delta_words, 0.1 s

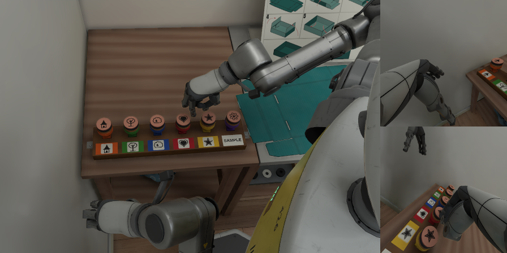R 76 824 539, -13 99 -7, -97 -14 -20, 0, tips 22 48 87, 18 54 135, 6 47 80, -11 43 71. L -105 791 242, -3 94 35, 100 2 4, 104, tips 9 10 133, 25 -112 135, 6 -113 135, -11 -113 131. Base. Camera 1718, 6 86 51, 100 -7 0

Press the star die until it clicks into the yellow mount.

R right 34 down 4 away 3 ccw 7t500501501i501496499m500499501r500500501 L down 1 B500500500
